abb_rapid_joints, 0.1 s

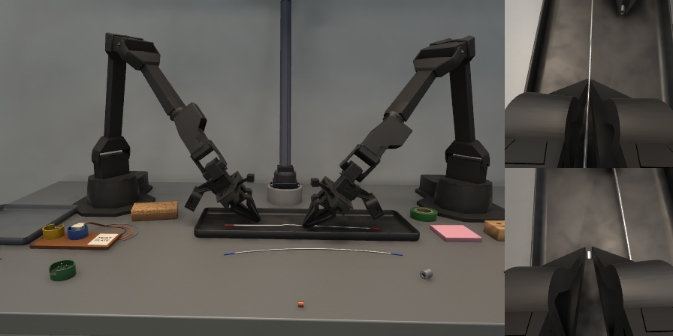R joints 61 11 129 68 22 93, 193 -81 16, -7 59 -80, 100 -1 -10, 7. L joints 60 18 118 -121 -24 -78, 231 40 16, -5 -59 -80, -100 -2 8, 1. Camera 1037 -62 310, -98 -3 -20, -3 100 1
T_ROB_R: MoveAbsJ [61.3,11.0,129.4,68.0,21.8,93.1], vmax, fine, tool0;
T_ROB_R: g_MoveTo 6.8;
T_ROB_L: MoveAbsJ [59.7,18.0,118.0,-121.2,-23.5,-78.5], vmax, fine, tool0;
T_ROB_L: g_MoveTo 0.9;

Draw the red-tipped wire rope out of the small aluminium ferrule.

T_ROB_R: g_MoveTo 21.8;
T_ROB_L: g_MoveTo 17.9;
